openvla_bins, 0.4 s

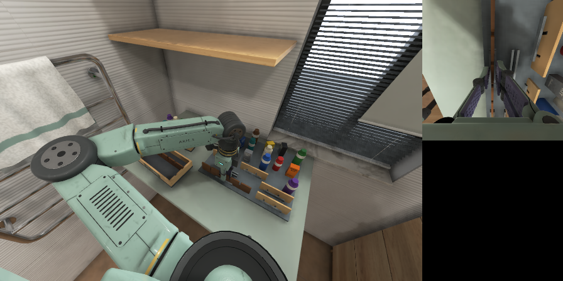R 56 139 572, 0 72 69, 54 -58 61, 13. Base. Camera 546, 0 -72 -69

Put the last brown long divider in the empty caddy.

128 128 128 128 128 128 0 128 128 128
